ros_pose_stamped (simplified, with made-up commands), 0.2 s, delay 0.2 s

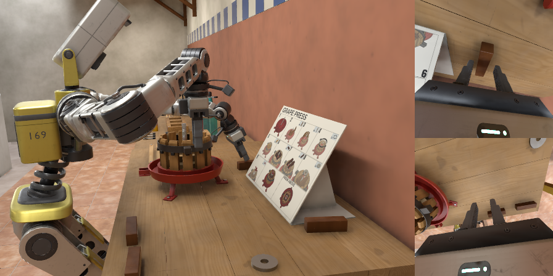R 321 -331 233, 0 0 -100, -24 -97 0, 28. L 662 44 55, 41 -6 -91, 16 99 0, 46. Base. Camera -2 -1181 445, 37 90 -22, 92 -39 -3
right_pose: {position: {x: 0.3215, y: -0.3309, z: 0.2331}, orientation: {x: -0.993, y: 0.121, z: 0.002, w: 0.002}}
right_gripper: {position: 0.0282}
left_pose: {position: {x: 0.6617, y: 0.0444, z: 0.0554}, orientation: {x: 0.077, y: 0.974, z: -0.016, w: 0.214}}
left_gripper: {position: 0.0456}
base: {forward: 0.0000, left: 0.0000, turn_left: 0.000}

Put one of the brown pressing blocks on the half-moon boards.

right_pose: {position: {x: 0.3212, y: -0.3307, z: 0.2329}, orientation: {x: -0.993, y: 0.121, z: 0.003, w: 0.002}}
left_pose: {position: {x: 0.6607, y: 0.0441, z: 0.0456}, orientation: {x: 0.077, y: 0.974, z: -0.016, w: 0.214}}
base: {forward: -0.0001, left: -0.0001, turn_left: 0.000}
